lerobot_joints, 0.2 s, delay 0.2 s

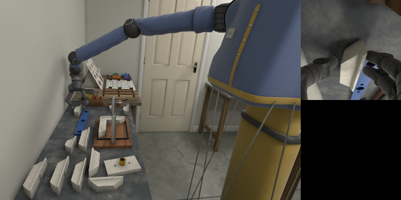R joints 82 40 -129 43 -53 53 -77, 858 -565 35, -11 45 -89, -99 -3 11, 47, tips 0 -35 177, 15 34 178, -15 34 178. Torso joints 898. Camera 671 725 551, -22 -92 -33, -97 20 9
{"j1.pos": 82.0, "j2.pos": 40.2, "j3.pos": -128.8, "j4.pos": 42.5, "j5.pos": -52.6, "j6.pos": 53.2, "j7.pos": -76.6, "grip.pos": 31, "thumb_x.pos": 0.0, "thumb_y.pos": -35.4, "thumb_z.pos": 176.7, "index_x.pos": 15.2, "index_y.pos": 34.4, "index_z.pos": 178.1, "middle_x.pos": -15.2, "middle_y.pos": 33.7, "middle_z.pos": 178.3, "t1.pos": 897.7}

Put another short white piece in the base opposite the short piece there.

{"j1.pos": 82.0, "j2.pos": 40.2, "j3.pos": -128.8, "j4.pos": 42.5, "j5.pos": -52.6, "j6.pos": 53.2, "j7.pos": -76.5, "grip.pos": 25, "thumb_x.pos": 0.0, "thumb_y.pos": -30.4, "thumb_z.pos": 176.7, "index_x.pos": 15.2, "index_y.pos": 29.4, "index_z.pos": 178.1, "middle_x.pos": -15.2, "middle_y.pos": 28.7, "middle_z.pos": 178.3, "t1.pos": 897.6}
